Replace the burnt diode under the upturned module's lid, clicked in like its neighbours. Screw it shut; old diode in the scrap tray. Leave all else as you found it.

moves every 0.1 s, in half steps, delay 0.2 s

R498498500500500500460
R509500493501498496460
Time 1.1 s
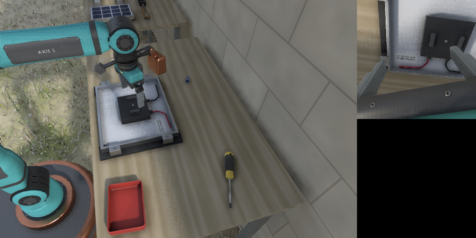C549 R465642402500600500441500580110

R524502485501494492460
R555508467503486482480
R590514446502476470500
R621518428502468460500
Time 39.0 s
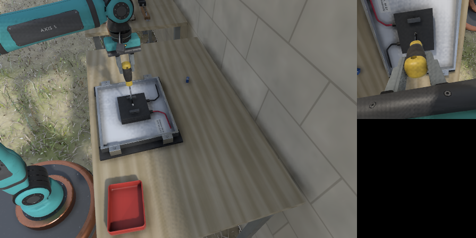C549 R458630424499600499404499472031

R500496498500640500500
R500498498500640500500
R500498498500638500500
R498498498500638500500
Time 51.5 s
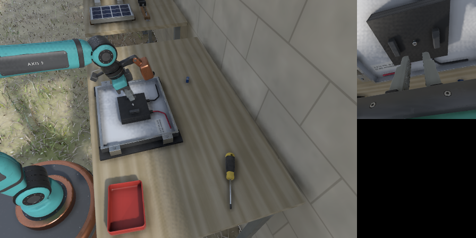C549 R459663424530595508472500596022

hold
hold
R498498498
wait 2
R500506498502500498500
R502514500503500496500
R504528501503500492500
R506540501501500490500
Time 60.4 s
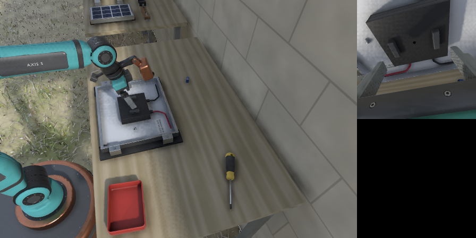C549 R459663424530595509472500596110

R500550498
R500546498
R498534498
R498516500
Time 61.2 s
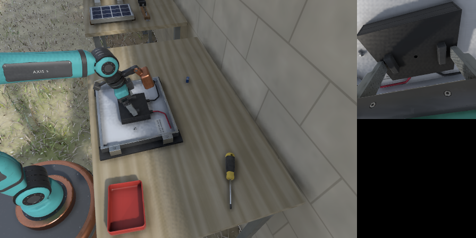C549 R459673424530595509472500596110

R498498498500500500460
R498498498500500500490
R498498498500500500490
R498498500500500500490
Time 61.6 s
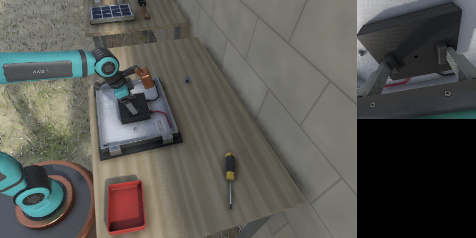C549 R459673424530595509472500596095

hold
R498494500
R498492500
R498488500
R498486498
R498488498
hold
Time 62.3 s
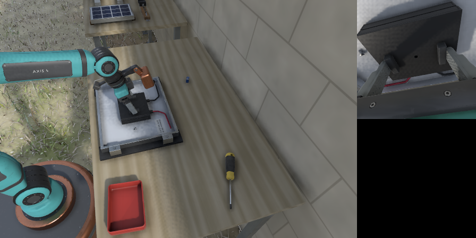C549 R459673424530595509472500596095

hold
hold
R500486500
R502474500
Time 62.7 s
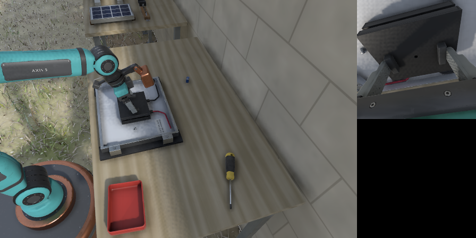C549 R459672424530595509472500596095

R512454502
R530444502
R568446508
R606458511
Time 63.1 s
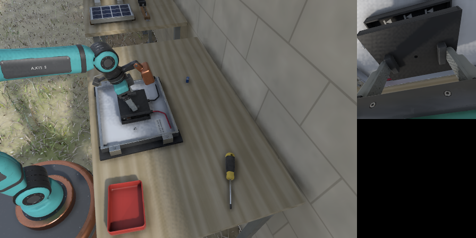C549 R460667424530595509472500596095

R635476515
R653488516
R659496517
R661502517
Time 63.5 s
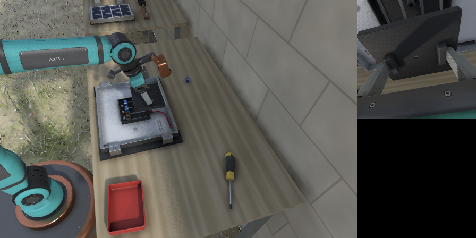C549 R478661426529595509472500596095

R659510517
R655518518
R633532515
R606546511
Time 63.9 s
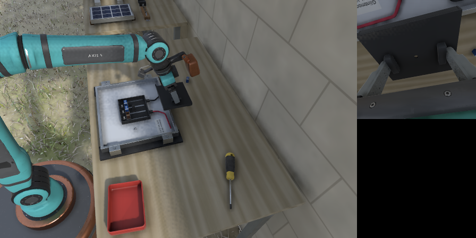C549 R502661429529595509472500596095

R566562507
R534570503
R510566501
R500554500
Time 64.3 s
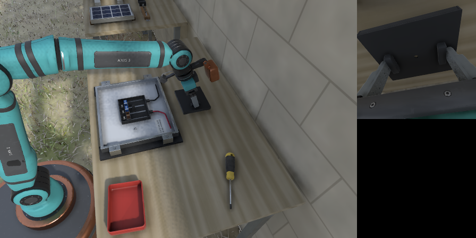C549 R523670431530595509472500596095

R496536499
R498520502
hold
R498502502500500500515
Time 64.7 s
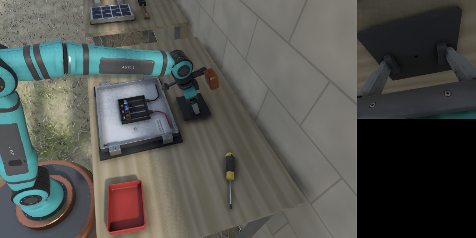C549 R523679431530595509472500596095

hold
hold
hold
hold
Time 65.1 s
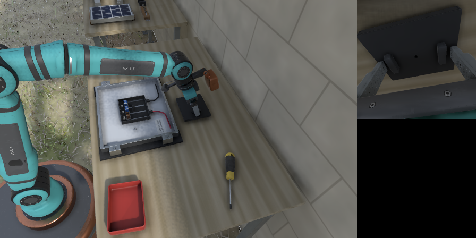C549 R523680431530595509472500596110

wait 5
R498486500498498500500
R496472499498494500500
R488450498494480497500
R472436496490464497500
R441430492485444492500
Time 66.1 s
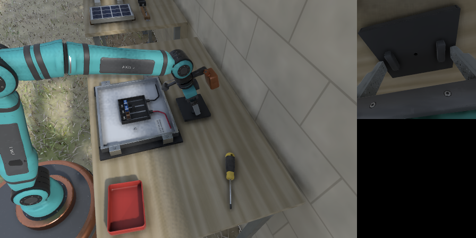C549 R523678431530595509470501595110

R409434487483428490460
R376446480481418489460
R356460475479414489460
R344474474477414491460
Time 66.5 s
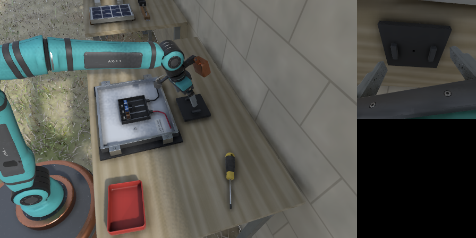C549 R513667430531594511440510580098

R340486473475414494477
R336494473471414502500
R337500471468412514500
R339504469468414528500
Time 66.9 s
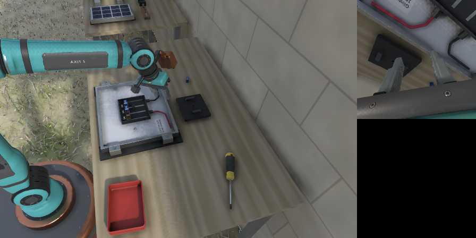C549 R491663426531594513413522545046

R349506470468420538500
R378506477475436537500
R412502481482454530500
R449500489489474519500
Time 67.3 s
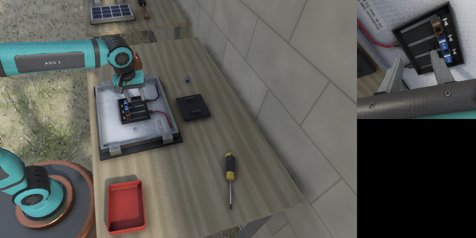C549 R461664420511599506401512488046

R475500494494488511500
hold
hold
hold
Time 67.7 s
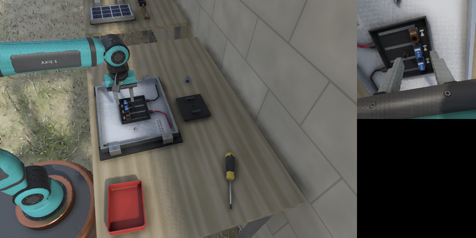C549 R452665419501600500404501472046

R501506492500500500476
R505518482
R506536473
R507550467
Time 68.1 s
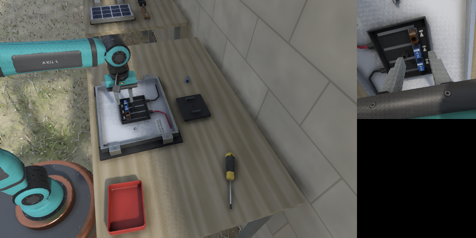C549 R452665419500600500404500471040

R506558473
R503556482
R501544492
R499528496
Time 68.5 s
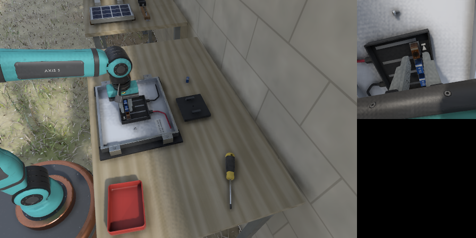C549 R454673414500600500404500471022

R498514498
hold
hold
R498498500500500500478
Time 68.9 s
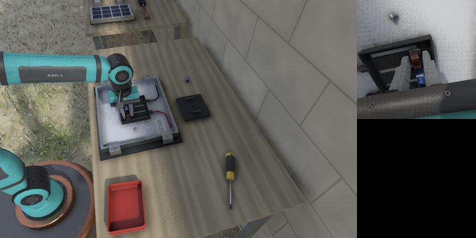C549 R454679413500600500404500471022

hold
hold
hold
hold
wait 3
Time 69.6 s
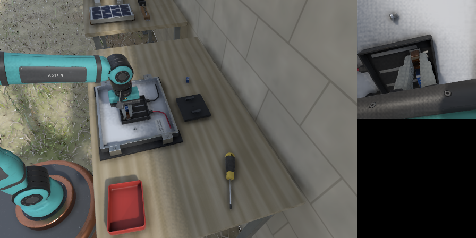C549 R454679413500600500404500471012

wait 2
R498492500
R498482500
R498466500
R498450498500502498500
R499444490501510496500
R503440478501518494500
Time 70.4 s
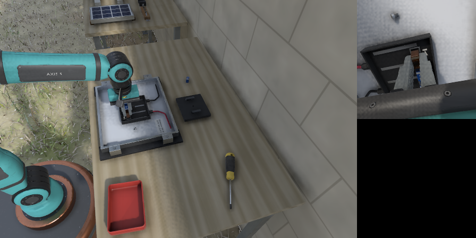C549 R454676413500600500404500471012

R507446449504530486500
R514456417507538477500
R519468381510544469500
R522480360513546465500
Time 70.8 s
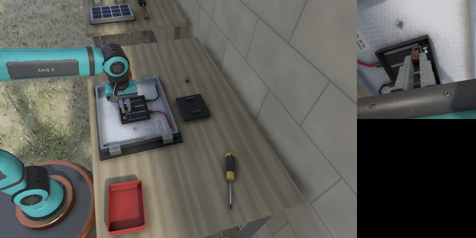C549 R455667408505600501402505483012

R522490348510546469500
R520496343507546477500
R519502341504548486500
R517508341501548494500
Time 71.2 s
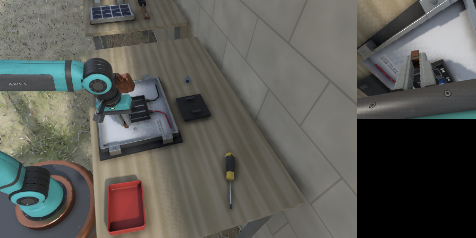C549 R459664385523597505403522510012

R515510338500548498500
R513512338500548498500
R513514338500548498500
R513518340500548498500
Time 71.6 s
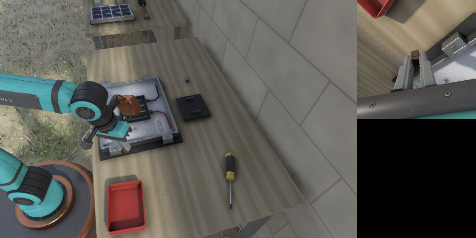C549 R462665362527596501409525533012

R514522344498546498500
R512524356498542498500
R510520384498534498500
R506514418500524498500
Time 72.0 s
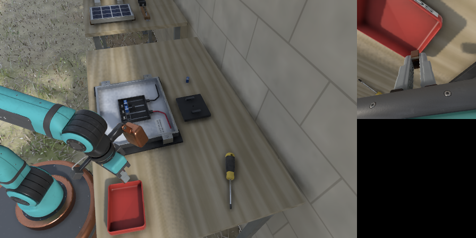C549 R464668336528596495422525557012

R503508454498514498500
hold
R499500494
hold
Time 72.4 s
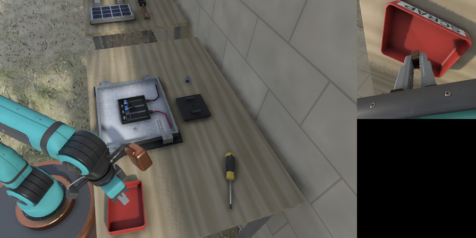C549 R466671319528596490433527570012

hold
R498506500
R498516500
R498532500
R498544498
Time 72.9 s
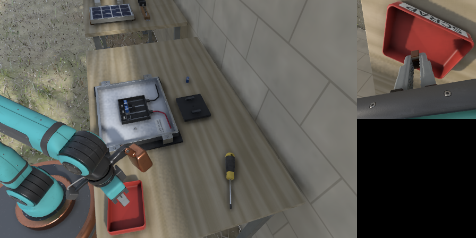C549 R466671319528595489434527570012

R498548498
R498546500
R498532500
R498518502
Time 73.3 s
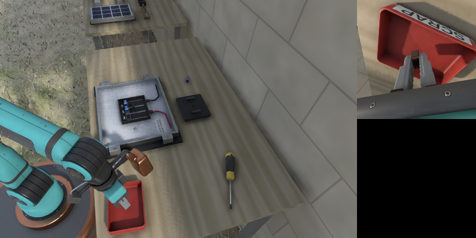C549 R466678319528596490433527570012

R498508500
R496502499502500500514
hold
R498498500
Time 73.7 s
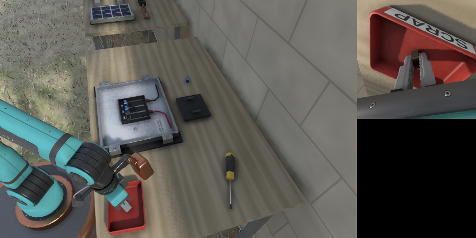C549 R466682319528595489433527570012

hold
hold
hold
R498486500
R498474502
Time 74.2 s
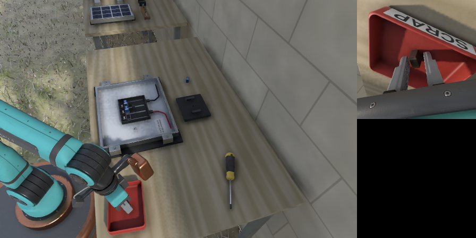C549 R466683319528596490433526570026

R501454510498496500500
R505442523498492500500
R516440555500488500500
R528452589502484500520
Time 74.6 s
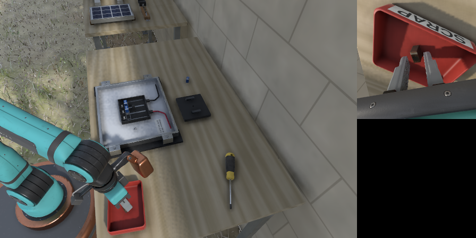C549 R466679319528596490433526570026

R539466621504482499500
R546476642504482499500
R549482652506482499500
R550484657507482497500
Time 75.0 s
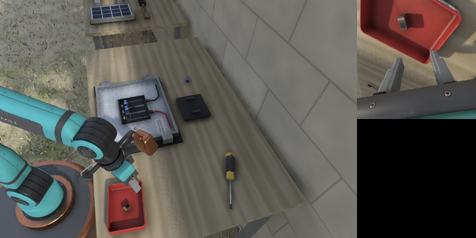C549 R472670335528596493427526563046

R550486657507482497500
R550488657507480497500
R552490657507480497500
R550494659507480497500
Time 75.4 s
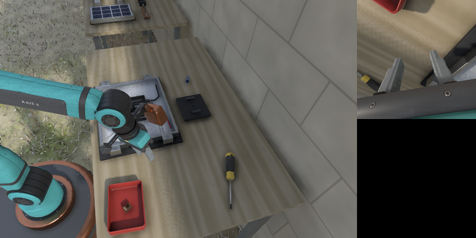C549 R480668361530595498421526556046

R552496659507482497500
R550496659507482497500
R552496659507482497500
R550496659507480497500
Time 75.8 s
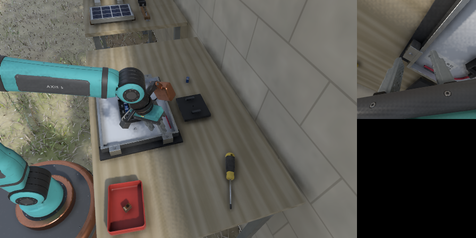C549 R489667387531595504416525547046

R552496659505480497500
R552498657504482499500
R550500657502482502500
R549502654499482506500
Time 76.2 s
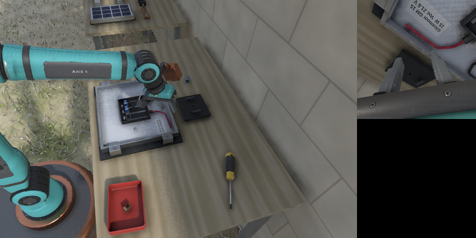C549 R498667414531594510411525539046

R547504654494482513500
R547506654489482521500
R545510652486482524500
R543510650486482528500
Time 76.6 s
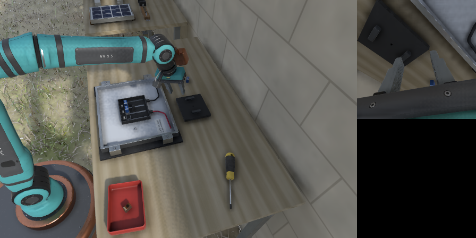C549 R507667440526596511407522529046

R540508645486482528500
R537508637488484527500
R531506609491488521500
R521504578494492515500
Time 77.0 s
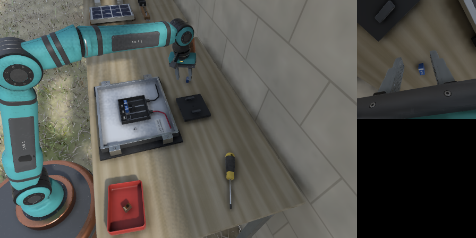C549 R514669465509600504402508517046

R510498542
hold
R499496504500498502500
hold
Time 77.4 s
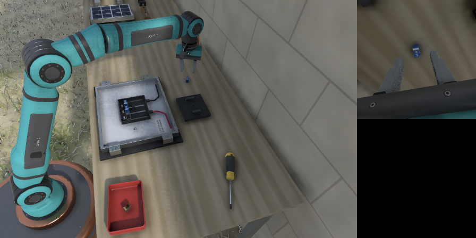C549 R518670478500600500401500513046

hold
hold
R500508500500502498486
R499520504500504498500
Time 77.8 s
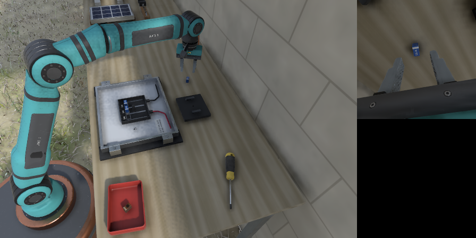C549 R518670478500600500401500512046

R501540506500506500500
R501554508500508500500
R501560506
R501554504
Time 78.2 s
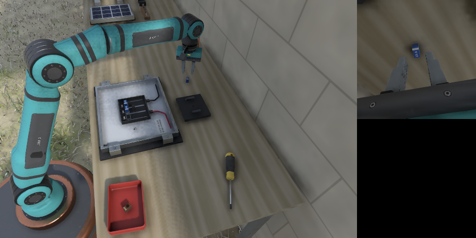C549 R518674479500600500401500514032

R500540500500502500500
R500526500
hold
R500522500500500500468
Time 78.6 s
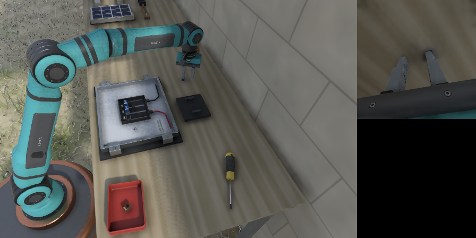C549 R519681480500600500401500517032

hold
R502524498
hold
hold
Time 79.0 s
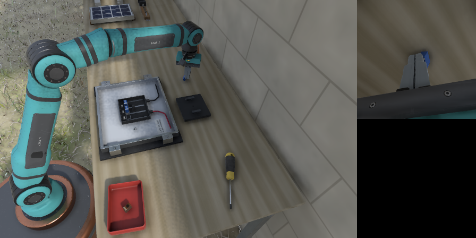C549 R518681480499600501401499517000

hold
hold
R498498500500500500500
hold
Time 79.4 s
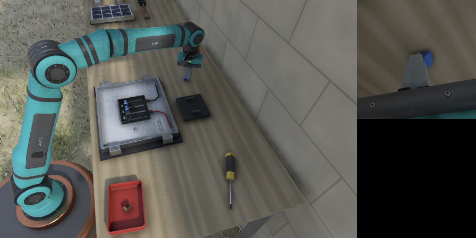C549 R520681480500600501401500517000

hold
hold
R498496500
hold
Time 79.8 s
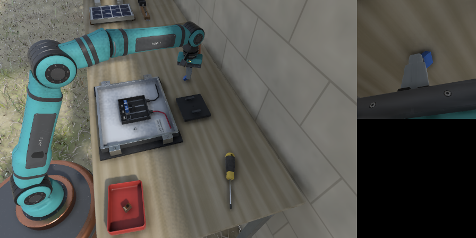C549 R520681480500600501401500517000

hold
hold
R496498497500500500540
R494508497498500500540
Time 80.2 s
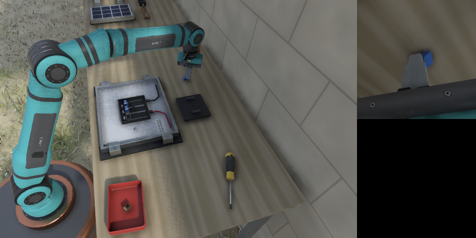C549 R520681480500600501401500517000

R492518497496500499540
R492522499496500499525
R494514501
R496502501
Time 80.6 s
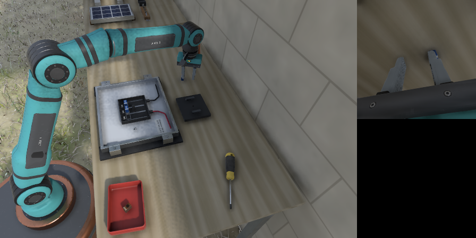C549 R519681479500600500401500517044

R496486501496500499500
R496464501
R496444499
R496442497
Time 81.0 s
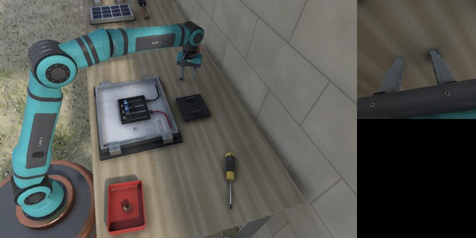C549 R519681480499600499401500517046

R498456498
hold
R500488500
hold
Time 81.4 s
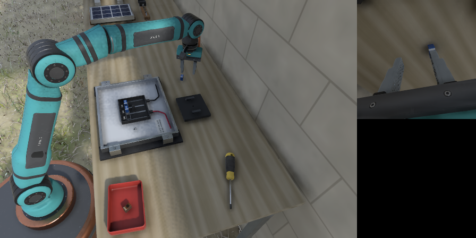C549 R518673480500600498401500517046

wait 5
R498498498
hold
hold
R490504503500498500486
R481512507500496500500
